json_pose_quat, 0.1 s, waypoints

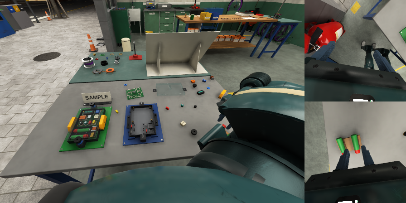R 139 -483 64, 0 0 -100, 99 -15 1, 34. L 421 416 237, 0 0 -100, 0 -100 0, 110. Base. Head -37 44. Camera 95 -49 478, 58 -43 -69, -60 -80 0
{"right": {"position": [0.139, -0.483, 0.064], "rotation": [0.003, 0.760, 0.650, 0.001], "gripper": 0.034}, "left": {"position": [0.421, 0.416, 0.237], "rotation": [0.000, 1.000, 0.000, 0.000], "gripper": 0.110}, "base": [0.000, 0.000, 0.000], "head": [-0.640, 0.768]}

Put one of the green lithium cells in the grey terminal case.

{"right": {"position": [0.139, -0.482, 0.061], "rotation": [0.004, 0.762, 0.648, 0.001]}, "head": [-0.631, 0.764]}
